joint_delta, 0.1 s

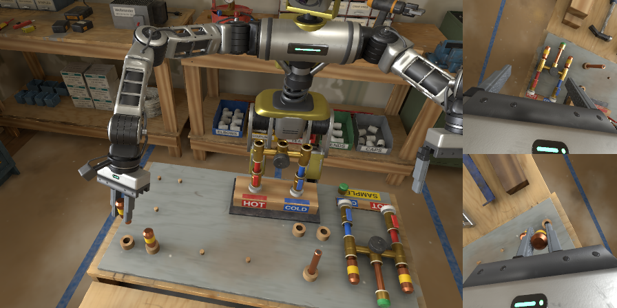R joints 106 48 -123 63 -83 58 34, 613 -428 150, 36 -12 -93, -33 -94 0, 24. L joints 72 41 -43 92 -121 109 39, 546 272 264, 36 4 -93, 10 -99 0, 110. Torso joints 433. Base. Camera 1016 -125 739, -73 -8 -67, -12 99 0

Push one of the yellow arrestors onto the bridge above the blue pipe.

R559522502607478538527476 B500500500
